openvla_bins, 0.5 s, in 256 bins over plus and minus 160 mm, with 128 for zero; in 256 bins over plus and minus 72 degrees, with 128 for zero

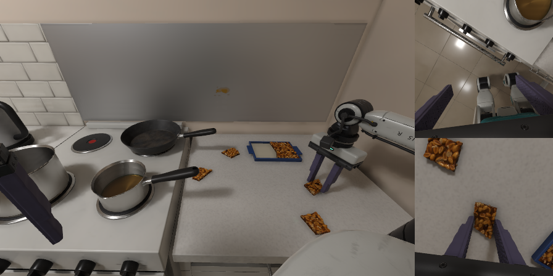R 377 154 560, 0 85 52, -39 -48 78, 40. L -257 146 180, 0 85 53, 78 -33 54, 128. Base. Head -39 32. Camera 447, 0 -85 -53

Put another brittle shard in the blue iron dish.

116 91 137 128 153 143 74 128 128 128 128 128 128 255 128 128 128 128 128
